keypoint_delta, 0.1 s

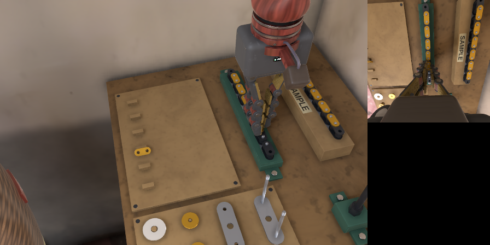R 104 464 396, 0 100 0, 98 0 22, 7. Base. Camera 1281, -4 76 65, 100 6 0

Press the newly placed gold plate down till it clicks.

R500503500496499498505499500 B500500500
